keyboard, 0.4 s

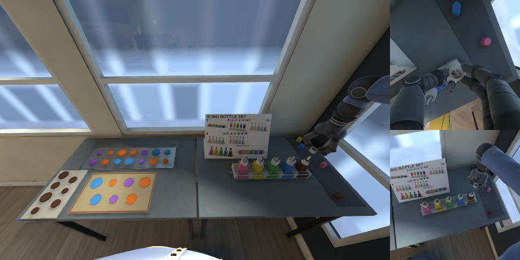R 663 565 476, 1 100 0, 81 -1 -58, 24, tips 0 -23 176, 15 23 177, -15 23 177. Base. Camera 1526, 0 66 75, 100 1 0

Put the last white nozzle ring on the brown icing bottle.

> a31 r25 s31 q37 x15
